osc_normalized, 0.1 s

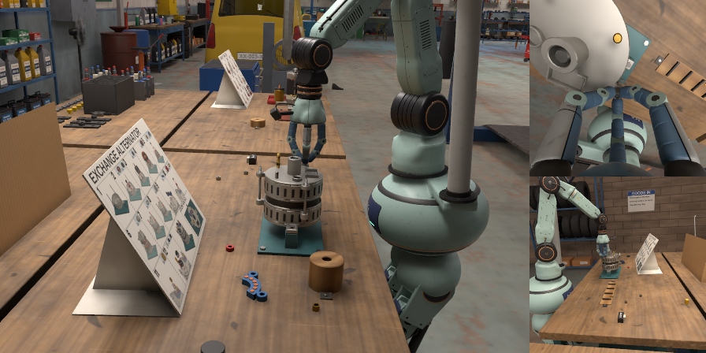R 305 198 172, 1 0 -100, -3 -100 0, 8, tips 0 -12 146, 10 6 146, -10 5 146. Base. Camera 358 1418 536, 4 -95 -32, -100 -5 3

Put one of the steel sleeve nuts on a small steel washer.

[0.000, 0.000, 0.000, 0.000, 0.004, -0.307, 1.00, 0.000, 0.000, 0.000, 0.000, 0.000, 0.000, 0.000, 0.000, 0.000, 0.000, 0.000, 0.000]
